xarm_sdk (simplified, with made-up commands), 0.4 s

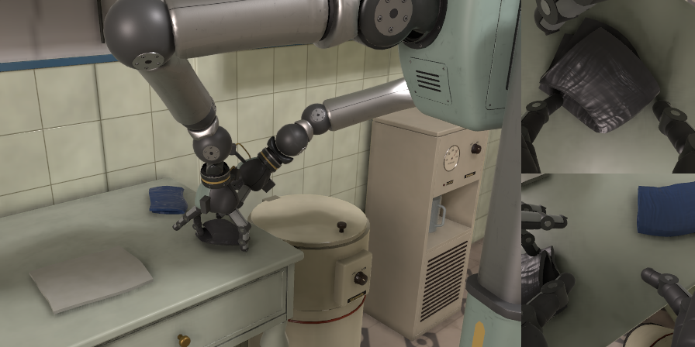R 473 371 891, 17 73 -67, 98 -19 4, 69, tips 0 -44 145, 23 100 132, 0 42 147, -23 103 129. L 344 408 871, 18 -11 -98, -76 -65 -7, 94, tips 0 57 145, 23 -103 129, 0 -55 146, -23 -103 129. Camera -634 701 1393, 87 -34 -34, -37 -93 0
right.set_servo_cartesian([473.5, 371.0, 891.4, 176.2, -48.1, 82.0])
right.set_gripper_position(466)
right.move_thumb(0.0, -44.4, 145.1)
right.move_index(23.0, 99.6, 131.9)
right.move_middle(0.0, 42.4, 146.8)
right.move_ring(-23.0, 102.6, 129.1)
left.set_servo_cartesian([344.0, 408.5, 871.1, -176.0, -11.5, -50.3])
left.set_gripper_position(634)
left.move_thumb(0.0, 57.0, 144.8)
left.move_index(23.0, -102.8, 129.0)
left.move_middle(0.0, -54.7, 146.5)
left.move_ring(-23.0, -102.6, 129.2)

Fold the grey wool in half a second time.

right.set_servo_cartesian([475.1, 370.1, 891.8, 176.2, -48.2, 82.1])
right.set_gripper_position(503)
right.move_thumb(0.0, -48.4, 145.1)
right.move_index(23.0, 102.9, 128.7)
right.move_middle(0.0, 46.5, 146.8)
right.move_ring(-23.0, 102.2, 129.1)
left.set_servo_cartesian([344.4, 408.6, 871.2, -175.5, -11.6, -50.4])
left.set_gripper_position(632)
left.move_thumb(0.0, 57.1, 145.0)
left.move_index(23.0, -103.1, 128.6)
left.move_middle(0.0, -54.7, 146.4)
left.move_ring(-23.0, -101.9, 129.5)
